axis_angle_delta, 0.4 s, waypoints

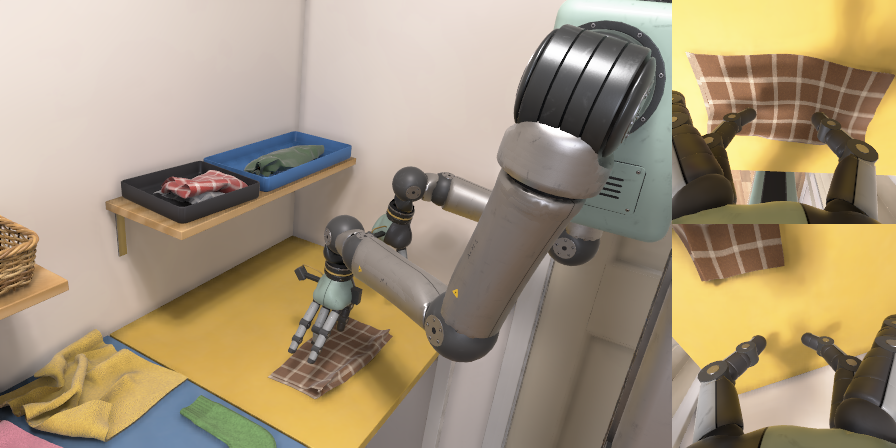R 488 -228 914, 21 -3 -98, 97 -13 21, 41, tips 0 -30 145, 23 103 129, 0 28 146, -23 103 129. L 475 1 859, 6 -1 -100, 1 -100 1, 65, tips 0 42 145, 23 -103 129, 0 -40 147, -23 -103 129. Base. Camera -24 854 1549, 47 -79 -41, -84 -54 8

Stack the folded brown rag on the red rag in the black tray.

right position: 0.0 0.0 0.0; gripper: 4.1; thumb: 0.0 -0.1 0.0; index: 0.0 -0.1 0.0; middle: 0.0 0.1 0.0; ring: 0.0 -0.1 0.0
left position: -0.4 -0.7 -4.1; rotation: 0.12 0.18 0.98 0.8; gripper: 6.5; thumb: 0.0 0.1 0.0; index: 0.0 0.1 0.1; middle: 0.0 0.0 0.0; ring: 0.0 0.0 0.0
base: 0.0 0.0 0.0
